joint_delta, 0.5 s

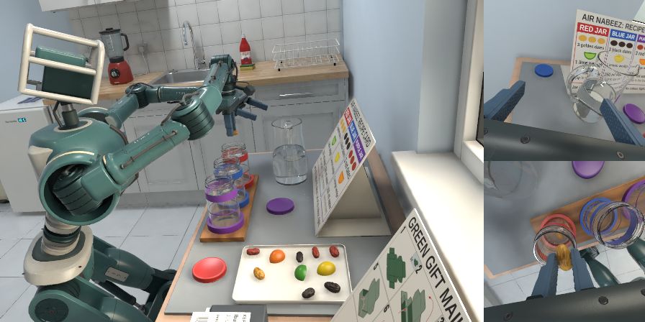R joints 110 -3 -85 61 106 -103 95, 474 66 229, 0 0 -100, -48 -88 0, 20. L joints 109 65 -108 96 -62 20 -22, 619 253 216, 75 -56 -36, -60 -80 0, 110. Torso joints 263. Base. Camera 265 -1125 637, 17 90 -39, 96 -24 -12

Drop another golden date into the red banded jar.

R404486452540440596471498 L499500501500501500499500 B500500500
